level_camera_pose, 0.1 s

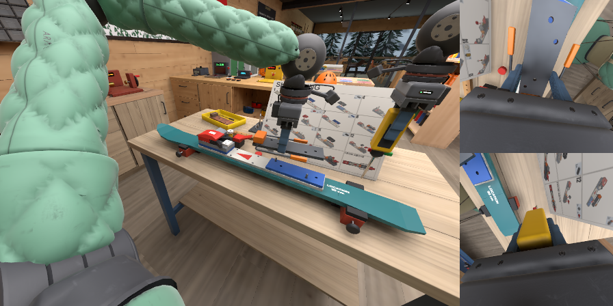R 415 174 364, 0 100 0, 54 0 84, 42. L 155 221 387, 0 100 0, -40 0 -91, 55. Base. Camera 1223, 0 55 84, 100 0 0
R604543341500600500554500584042 L539555347500600500460500409055 B500500500

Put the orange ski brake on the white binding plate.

R604543341500600500554500584032 L543562342500600500447500415045
